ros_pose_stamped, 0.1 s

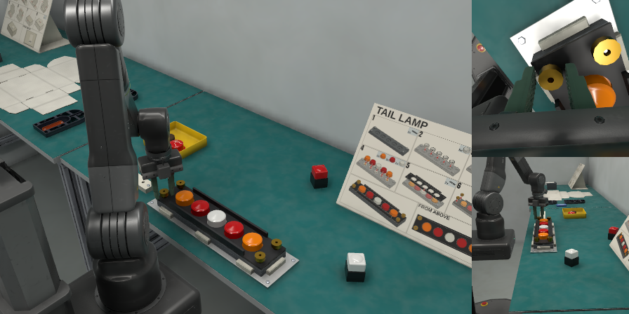R 313 175 56, 0 0 -100, 91 -41 0, 32. Base. Camera -335 -735 902, 60 58 -55, 69 -73 -2
pose: {position: {x: 0.3126, y: 0.1755, z: 0.0563}, orientation: {x: -0.839, y: -0.544, z: 0.000, w: 0.001}}
gripper: {position: 0.0322}
base: {forward: 0.0000, left: 0.0000, turn_left: 0.000}

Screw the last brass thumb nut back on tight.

pose: {position: {x: 0.3133, y: 0.1752, z: 0.0560}, orientation: {x: -0.683, y: -0.731, z: 0.001, w: 0.001}}
base: {forward: 0.0000, left: 0.0001, turn_left: 0.000}
